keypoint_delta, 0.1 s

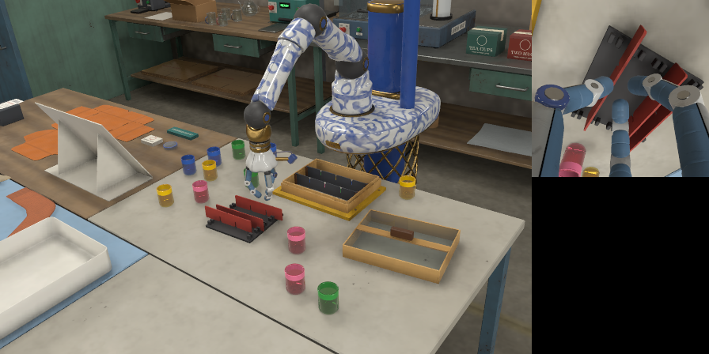R -68 799 1385, 0 100 1, -60 1 -80, 18, tips 0 -17 146, 15 9 146, -14 9 146. Base. Camera 887, -4 47 88, 100 8 0

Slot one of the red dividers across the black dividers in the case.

R452503481503501503498500495t500500500i500500500m500500500 B500500500
